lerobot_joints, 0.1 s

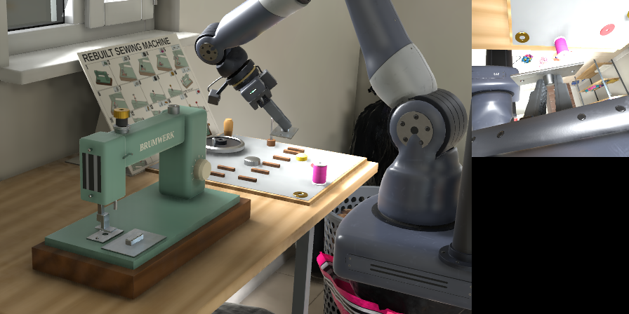R joints 8 39 85 -23 92 -29, 390 -134 155, -60 -32 -73, 48 -88 -1, 15. Torso joints 513. Base. Camera -222 1313 558, 43 -85 -29, -89 -46 4
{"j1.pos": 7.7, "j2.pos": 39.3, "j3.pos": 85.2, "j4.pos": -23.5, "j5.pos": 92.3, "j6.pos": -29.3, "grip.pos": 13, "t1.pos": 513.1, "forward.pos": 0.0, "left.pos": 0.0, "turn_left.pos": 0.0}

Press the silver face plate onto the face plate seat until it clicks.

{"j1.pos": -1.1, "j2.pos": 33.0, "j3.pos": 91.1, "j4.pos": -27.2, "j5.pos": 93.4, "j6.pos": -36.3, "grip.pos": 0, "t1.pos": 513.1, "forward.pos": 0.2, "left.pos": -0.1, "turn_left.pos": 0.0}
